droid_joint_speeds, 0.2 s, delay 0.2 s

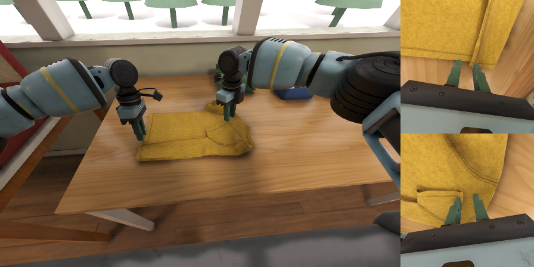R joints 130 19 -105 65 103 -90 4, 613 -162 42, -13 -8 -99, 63 -77 -2, 25. L joints 122 30 -90 80 102 -99 -39, 545 179 41, -28 0 -96, -96 0 28, 25. Torso joints 321. Base. Head -5 50. Camera 218 -7 417, 64 -6 -77, -9 -100 0

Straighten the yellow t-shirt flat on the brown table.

[0.12, 0.09, 0.08, 0.17, -0.09, 0.05, -0.46, 0.77, 0.16, 0.07, -0.03, 0.16, -0.07, 0.11, 0.08, 0.77, 0.012, 0.000, 0.000, 0.00, 0.00, 0.00]
